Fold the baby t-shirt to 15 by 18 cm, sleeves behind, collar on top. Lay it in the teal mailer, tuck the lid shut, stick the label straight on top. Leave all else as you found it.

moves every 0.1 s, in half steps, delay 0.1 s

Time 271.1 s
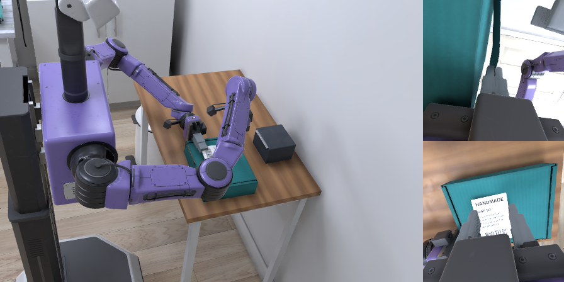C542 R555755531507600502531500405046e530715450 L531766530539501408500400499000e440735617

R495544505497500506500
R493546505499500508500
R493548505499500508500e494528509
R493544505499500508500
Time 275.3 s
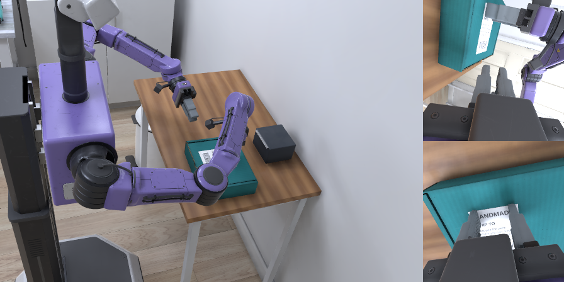C542 R553771533501600500531500405046e529722453 L520752556544533417516405471013e417714624

L493480513515496507500
L497486507
L499492504506498503500
hold
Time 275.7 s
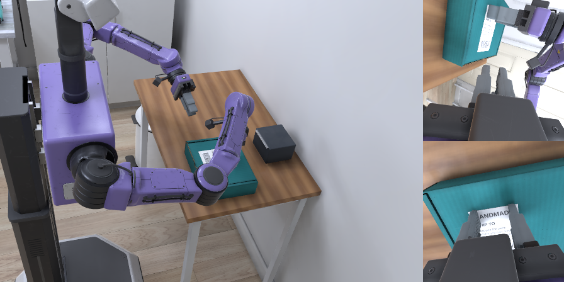C542 R553771533501600500531500405046e529722453 L518749558545542421520409463013e414711624

hold
hold
hold
R500498500e498506502
R498490500
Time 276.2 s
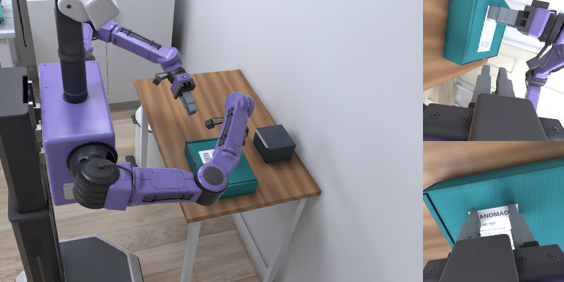C542 R553771533501600500531500405046e529723453 L518748558545542421521409463013e414711624

R493484497
R483482495
R471486490
R462494487
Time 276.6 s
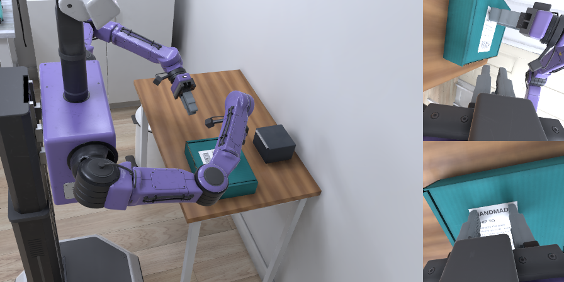C542 R552769532500600500531500405046e529722451 L519748558545542421521409463013e414711624

R466502487
R473508491e502508488
R485512495e499512494
R492514499e498514500
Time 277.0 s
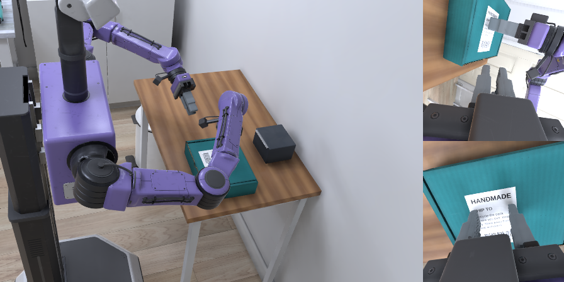C542 R547769531500600500531500405046e529723449 L519748558545542421521409463013e414711624

R498514500
R500512500
R500510500
hold
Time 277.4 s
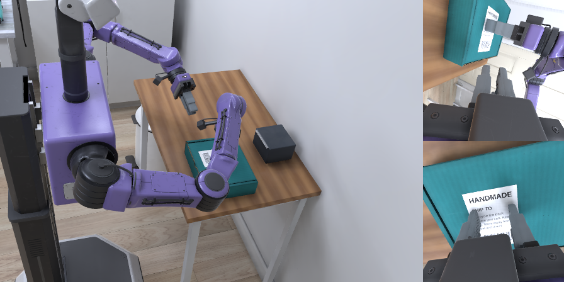C542 R546771531500600500531500405046e529724449 L519748558545542421521409463013e414711624

R500508500
hold
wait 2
R500498500
R498488498
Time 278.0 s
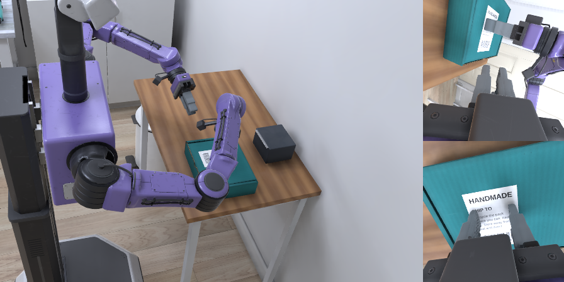C542 R546771531501600500531500405046e529724449 L518748558545542421521409463013e414711624

R493482497
R483480493
R469486490e503496484
R462494487e503500482
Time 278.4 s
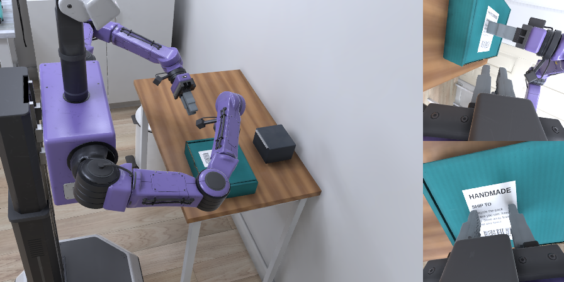C542 R544769530500600500531500405046e530722447 L519748558545542421521409463013e414711624

R463502489e501508484
R473508491e500508488
R485512495
R494514497
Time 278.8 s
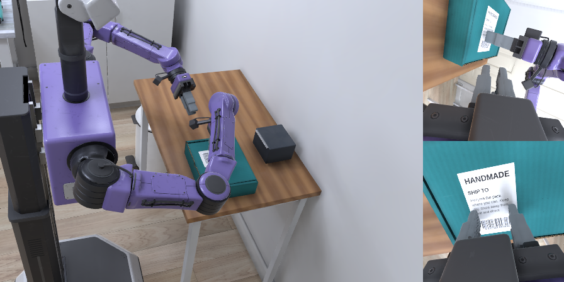C542 R539769528500600500531500405046e530723445 L519748558545542421521409463013e414711624

R498514498
R500514500
R500512500
hold
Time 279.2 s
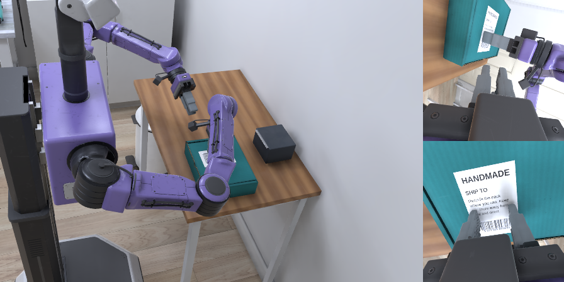C542 R539771528500600500531500405046e530724445 L519748558545542421521409463013e414711624

R500508500
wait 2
R500496500
R498486500
R493482497
